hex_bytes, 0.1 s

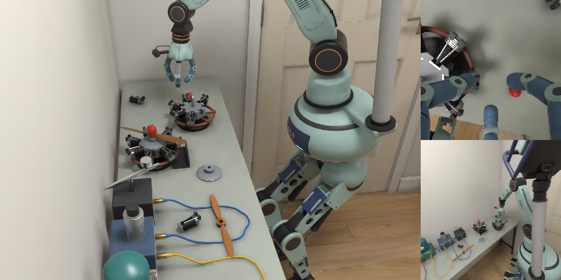R -113 693 1381, -8 100 1, 5 0 100, 41, tips 0 -28 146, 25 15 147, -25 14 146. Base. Camera 1618, 0 57 82, 100 0 0

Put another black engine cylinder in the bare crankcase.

9348148738268149E1B61800800800800800800800800800800800800
